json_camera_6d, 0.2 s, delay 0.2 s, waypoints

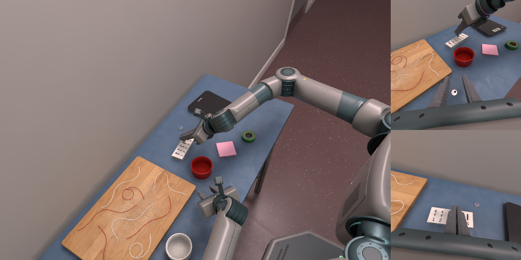R -53 31 1278, -62 25 74, 42 -69 59, 2. L 40 231 1091, -26 -3 97, 89 -39 23, 38. Base. Camera 1049, -2 -65 -76
{"right": {"position": [-0.053, 0.031, 1.278], "rotation": [-0.662, -0.679, -0.317, 0.425, -0.688, 0.588], "gripper": 0.002}, "left": {"position": [0.040, 0.231, 1.091], "rotation": [-0.373, -0.919, -0.130, 0.891, -0.394, 0.227], "gripper": 0.038}, "base": [0.000, 0.000, 0.000]}

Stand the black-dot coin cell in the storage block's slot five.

{"right": {"position": [-0.052, 0.035, 1.282], "rotation": [-0.665, -0.675, -0.319, 0.424, -0.693, 0.584], "gripper": 0.000}, "left": {"position": [0.040, 0.265, 1.096], "rotation": [-0.376, -0.921, -0.105, 0.869, -0.389, 0.305], "gripper": 0.038}, "base": [0.000, 0.000, 0.001]}
